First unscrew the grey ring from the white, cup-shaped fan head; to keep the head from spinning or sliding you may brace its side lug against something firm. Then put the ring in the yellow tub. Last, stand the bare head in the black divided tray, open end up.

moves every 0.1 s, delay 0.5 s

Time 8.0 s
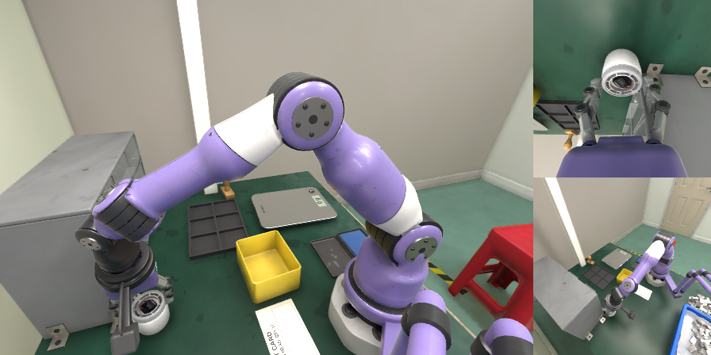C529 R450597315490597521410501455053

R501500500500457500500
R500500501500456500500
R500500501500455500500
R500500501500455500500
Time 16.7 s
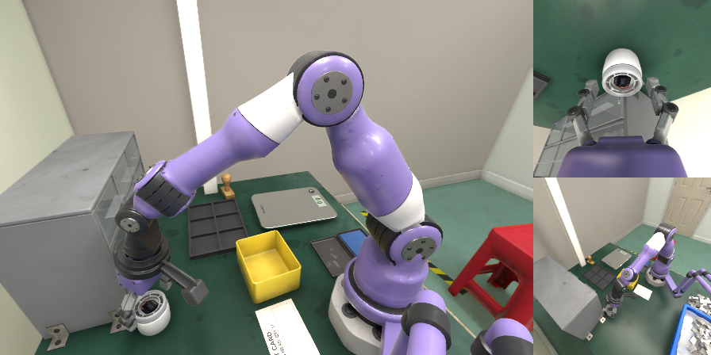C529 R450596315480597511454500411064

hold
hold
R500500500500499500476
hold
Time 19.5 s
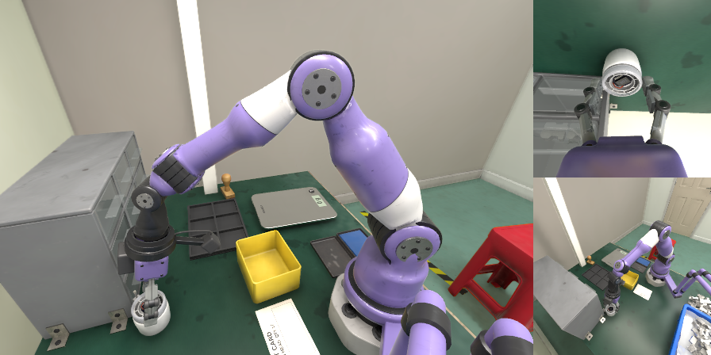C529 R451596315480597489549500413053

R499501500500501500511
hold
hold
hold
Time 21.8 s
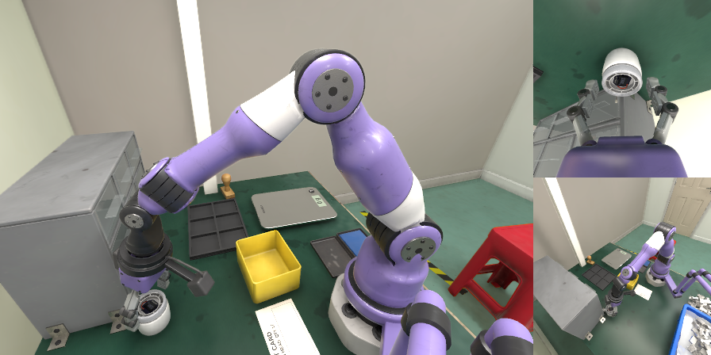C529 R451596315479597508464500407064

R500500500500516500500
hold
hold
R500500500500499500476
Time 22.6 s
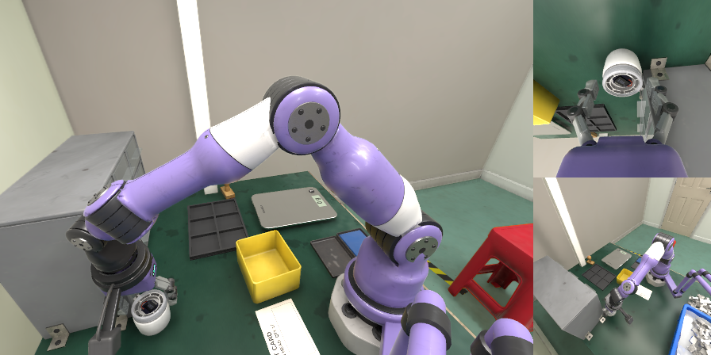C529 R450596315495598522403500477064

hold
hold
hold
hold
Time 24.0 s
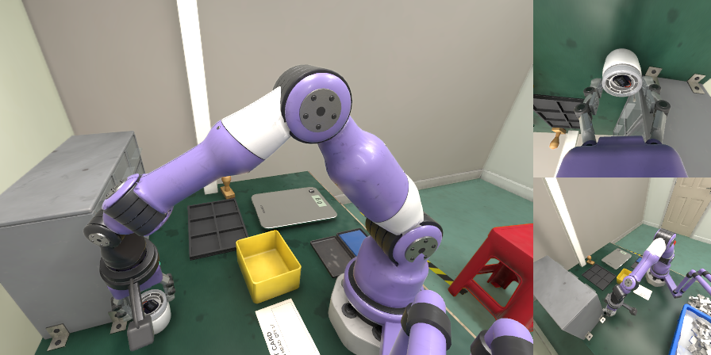C529 R451596315487598518419500441053

R500500501500457500500
R499501501500457500500
R499501501501459501500
R499501501501466501500
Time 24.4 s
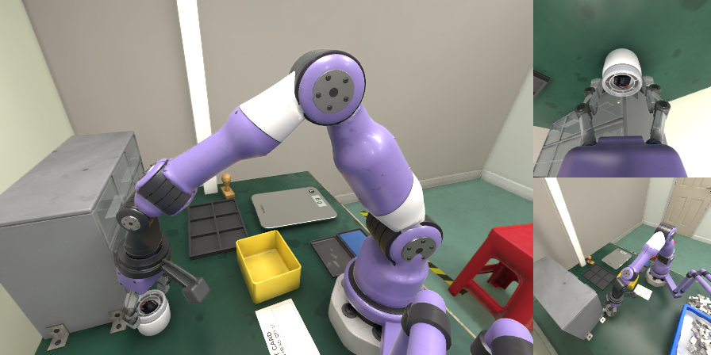C529 R451596315479597506472500404053

R499501501500474500500
R499501500500486500500
hold
R500501500
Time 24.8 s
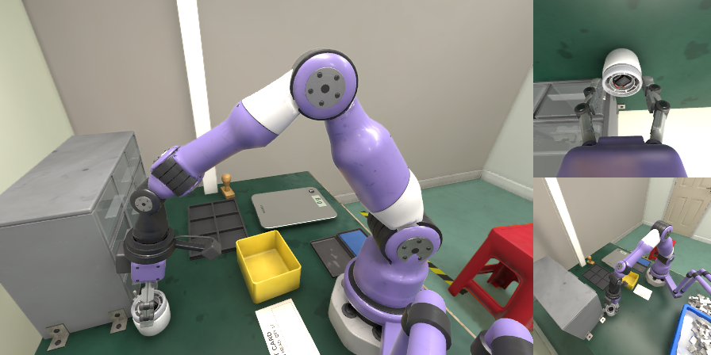C529 R451596315480598491536499407053

R500501500500500500500
hold
R500501500500500500511
hold
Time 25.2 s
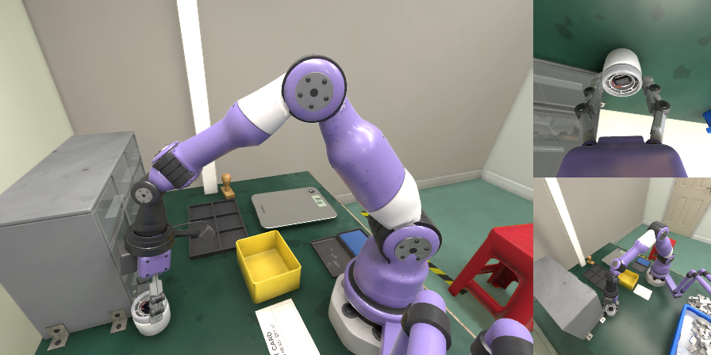C529 R451596315483597485564500423053

hold
hold
hold
hold
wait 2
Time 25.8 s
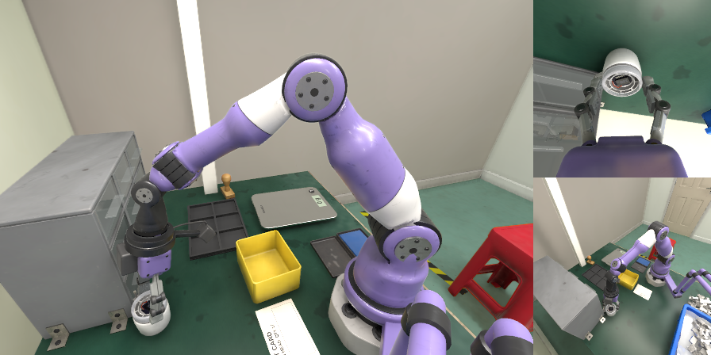C529 R451596315483597485564500423058

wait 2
R500500500500502500500
R500499500500513500500
R500499500500525500500
R500500499500537500500
R500501498500547500500
R500500499500551500500
R500500499500551500500
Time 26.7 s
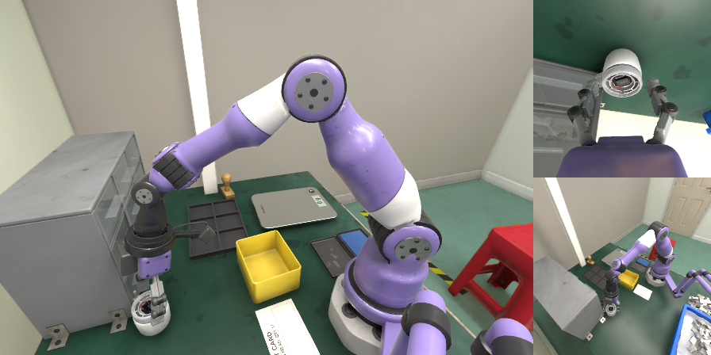C529 R451596315482597486563500422064

R499500499500551500500
R499500499500551500500
R499500499500551500500
R500500499499550500500
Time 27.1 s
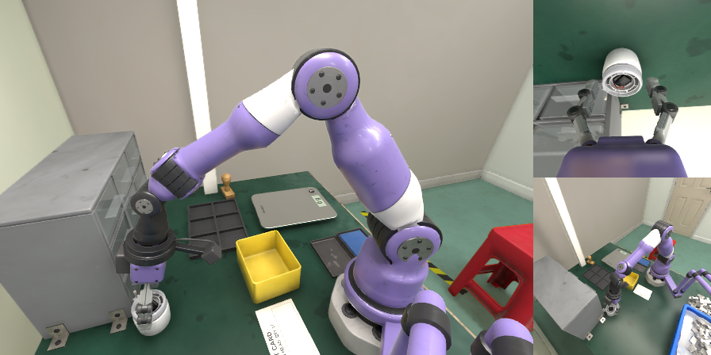C529 R451596315478597497514500401064

R500500500500541500500
R500500500500529500500
R500500500500515500500
hold
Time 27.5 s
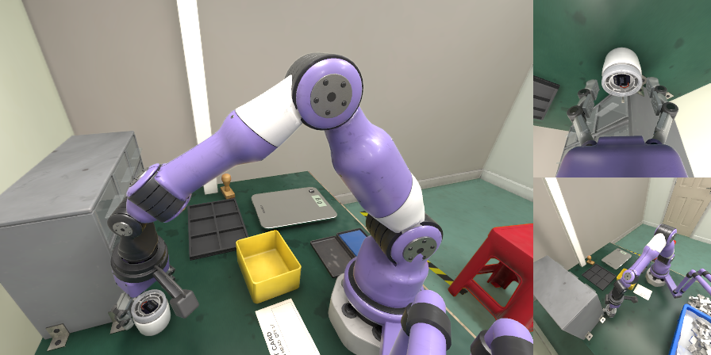C529 R450596315482597514440500420064

hold
R500500500500500501476
hold
hold
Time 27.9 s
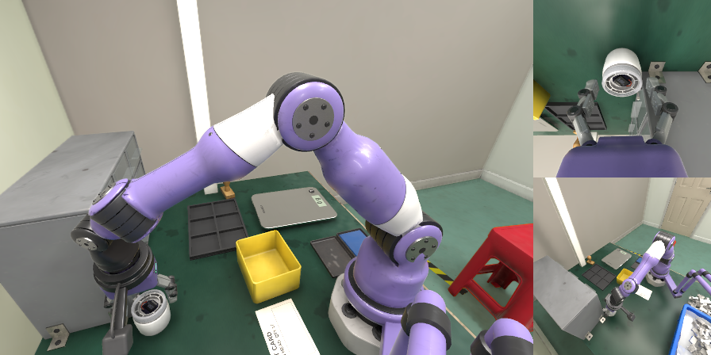C529 R450596314494597521405500470064

hold
hold
hold
hold
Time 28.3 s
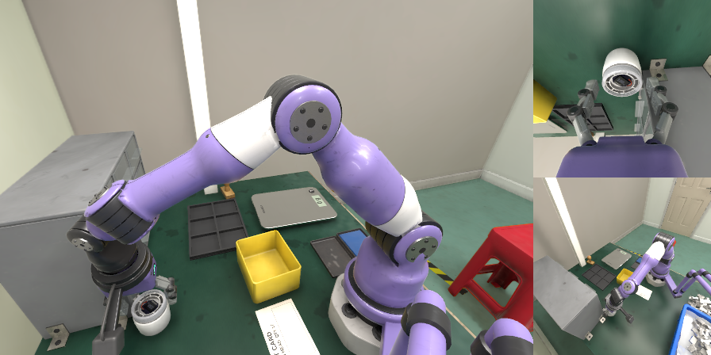C529 R450596315494597522403500474064

hold
R500501500500489500500
R500501500500477500500
R501500501500467500500
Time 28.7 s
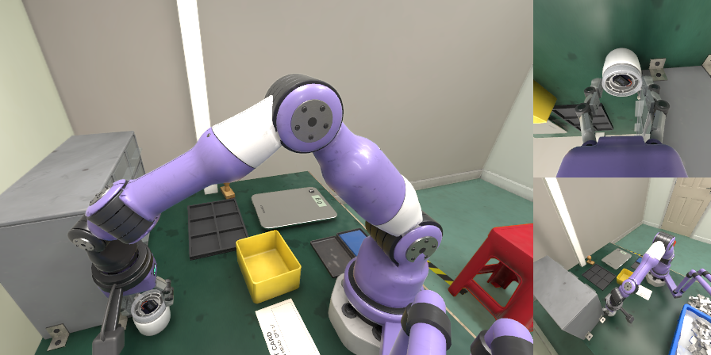C529 R450596314494597522403500474052

R501500501500460500500
R500500501500458500500
R500500500500458500500
R500500500500459500500
R500501501500459500500
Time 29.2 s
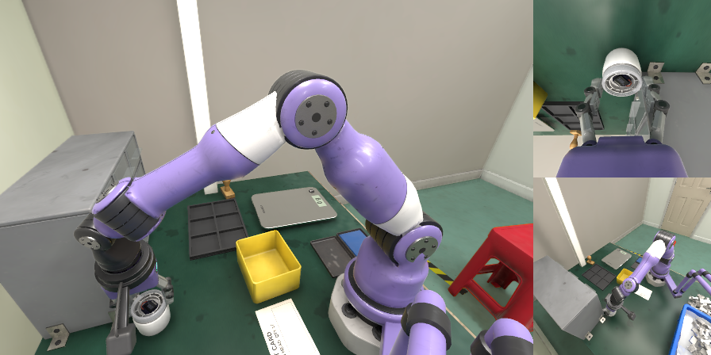C529 R450596314490597520409500458052

R499501501500458500500
R499501501501458500500
R499501501501458500500
R499501501500459500500
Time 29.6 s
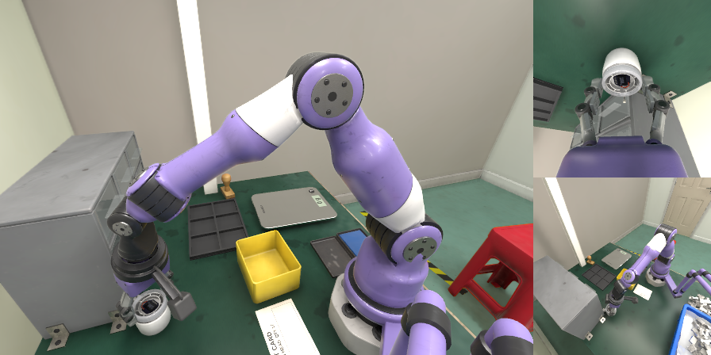C529 R451596315480597511451500413052

R500501501500466500500
R500500501500475500500
R500498500500486500500
R500496500
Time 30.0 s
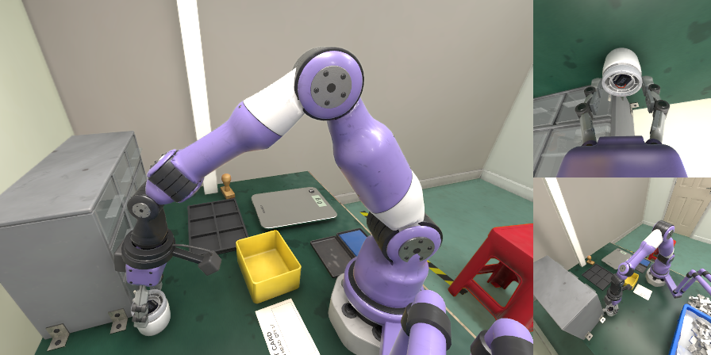C529 R451596315478597497512500401052

hold
hold
hold
R500492500
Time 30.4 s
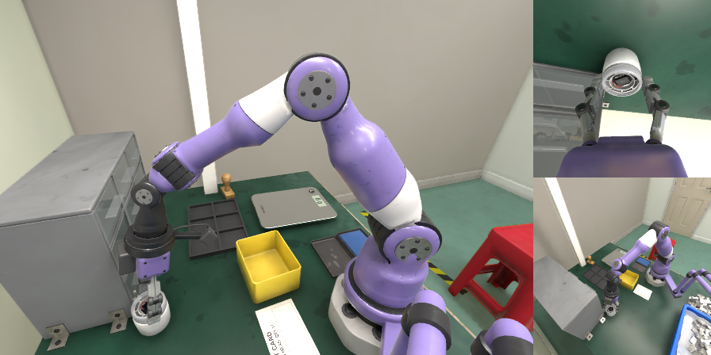C529 R451596315482597486560500420052

R501483501
R508475505500501500500
R518473509500503500500
R531483516500506500500
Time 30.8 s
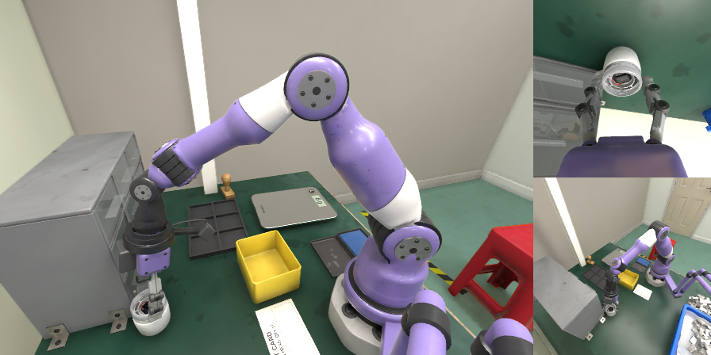C529 R451595315483597486563500422052

R541495522500507499500
R545500525500508499500
R546501525501508499500
R547501525501508499500
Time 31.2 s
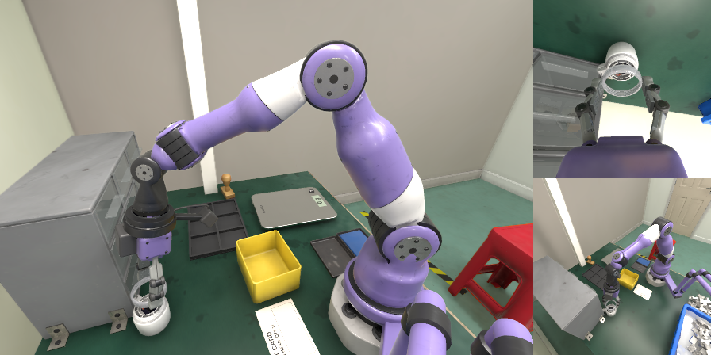C529 R453586317482597486562500422052

R546501524500508499500
R544501523500508498500
R540501521501507498500
R530503516501505499500
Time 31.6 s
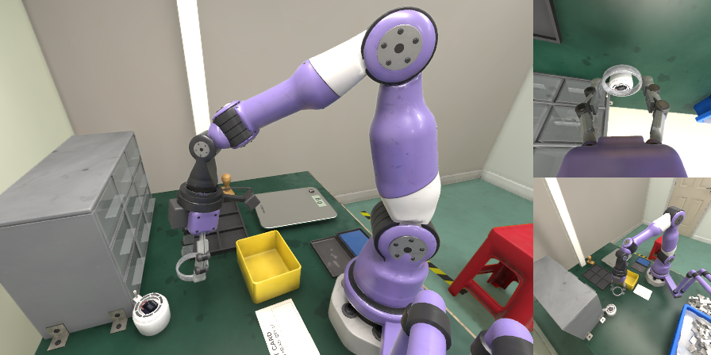C529 R471583326480597487553500415052

R519505510500503499500
R509504505
hold
hold
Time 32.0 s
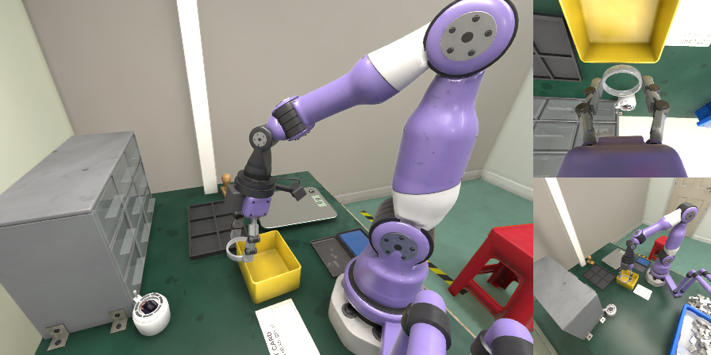C529 R490583337479597490543500410052

hold
R501507500
R503516500
R503528500
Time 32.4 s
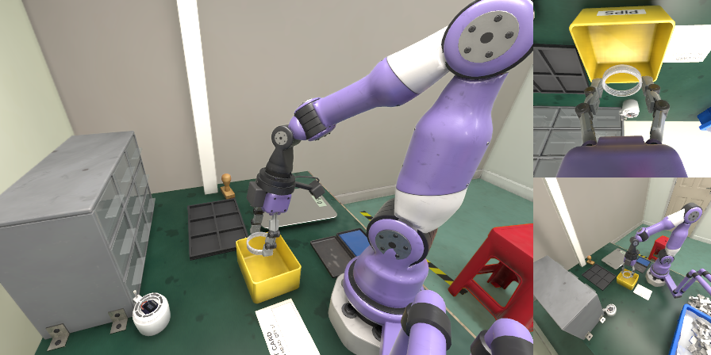C529 R497585340479597491539500408052

R502535500
R501533500
R501526500
R501518500
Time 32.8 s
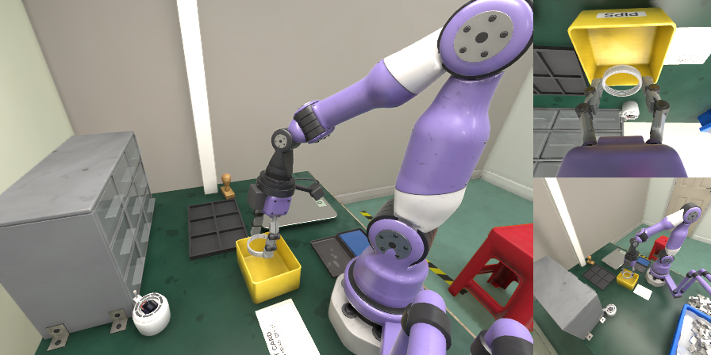C529 R498587340479597491540500408052

R500511500
R500505500
R500502500
hold
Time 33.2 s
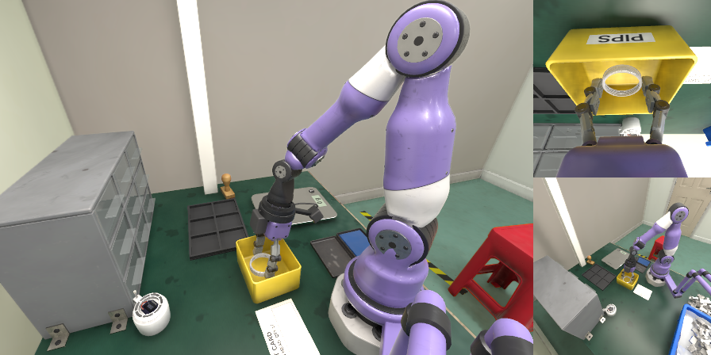C529 R498601340479597491539499408052

hold
R500500500
hold
hold
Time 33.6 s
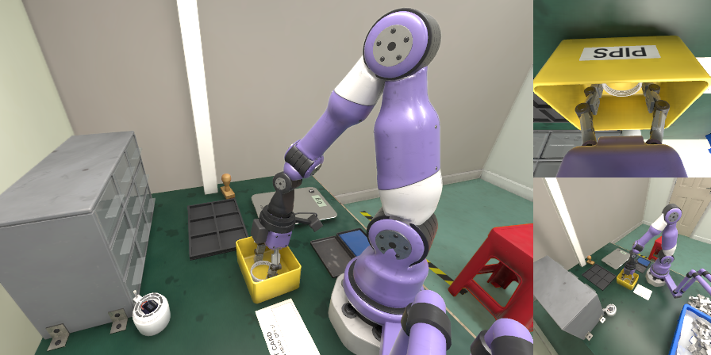C529 R498605340479597491539500408052

hold
R500500500500500500511
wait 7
R500493500
R500484500
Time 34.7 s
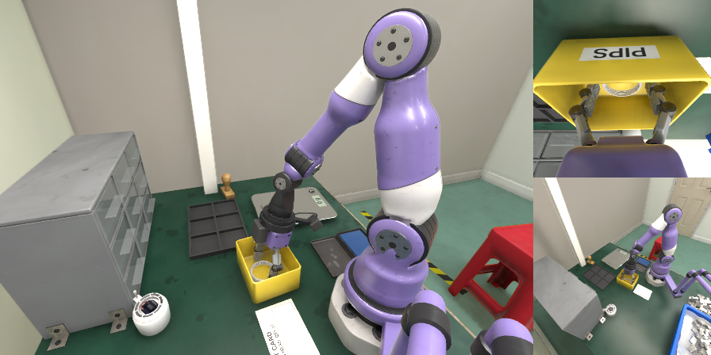C529 R498605340479597491539500408063

R499471501
R497462499
R486464493500501500500
R474472486500503500500
R464484480500505500500
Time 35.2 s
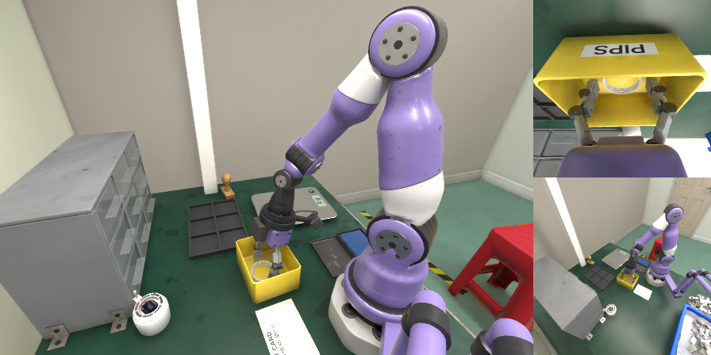C529 R499603340479597491539500408063

R457495477499506500500
R455500476499507500500
R455500476499507501500
R455500476499506501500
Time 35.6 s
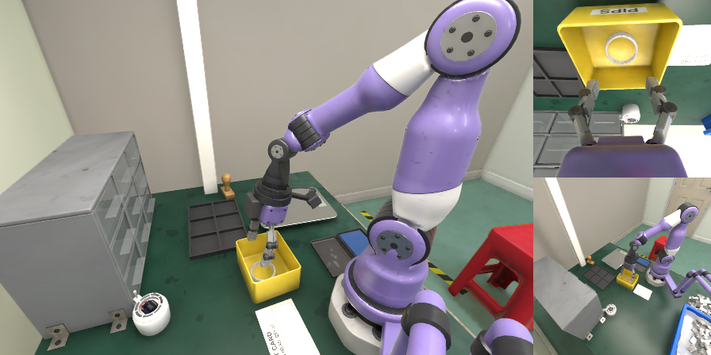C529 R494588338479597492538500408063

R455500476500506501500
R457500477500506501500
R461501479499505501500
R472504485499504501500
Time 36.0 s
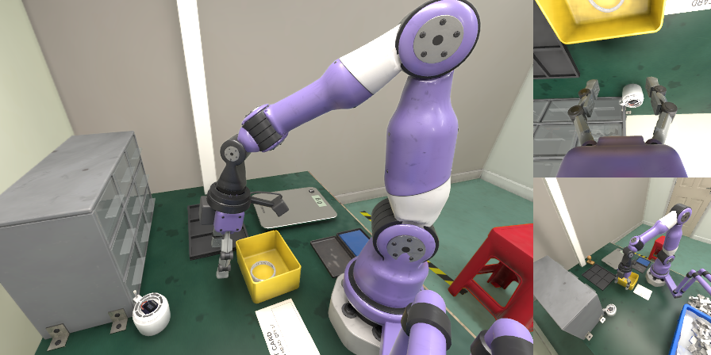C529 R476585329479598494529500404063

R483507491
R492505496500501501500
hold
hold
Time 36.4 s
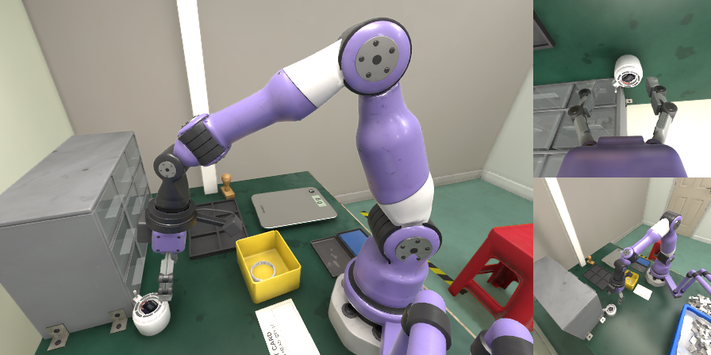C529 R457585319479598496520500402063

hold
R499508499500499500509
R499517499
R500525500500498500500
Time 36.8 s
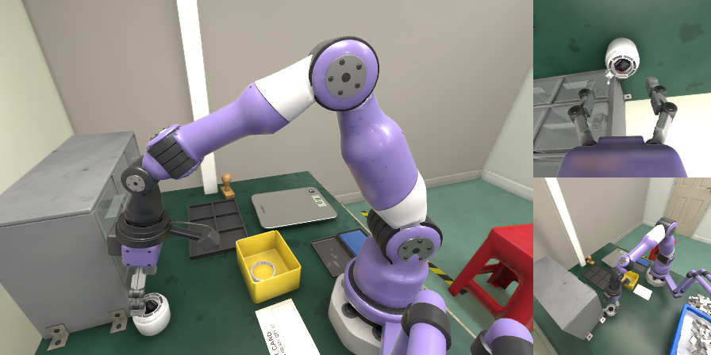C529 R451587315478598496517500402063

R500528500500497501500
R500522499
R500514499500499500500
R500506500
hold
